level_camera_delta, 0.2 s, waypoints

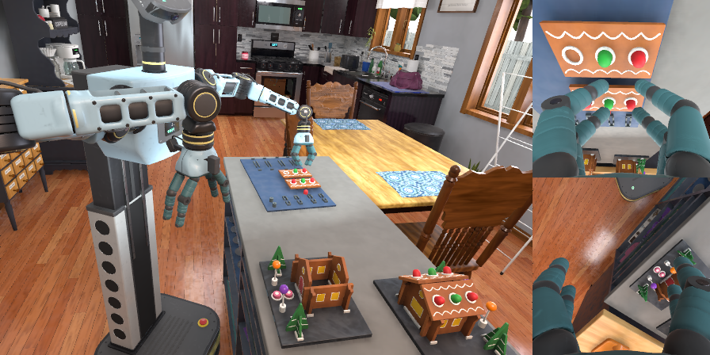R -115 363 600, -1 100 0, 60 0 80, 112, tips 19 -66 131, 19 66 131, -19 66 131, -19 -66 131. L 211 564 1359, 8 94 -33, 96 2 27, 28, tips 19 23 131, 19 -22 131, -19 -21 131, -19 22 131. Base. Camera 653, 3 43 90, 100 -8 0

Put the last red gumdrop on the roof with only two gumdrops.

R498500499500500500500i500500500m500500500r500500500 L501499446500501500503t500501500i500498500m500498500r500502500 B499500501
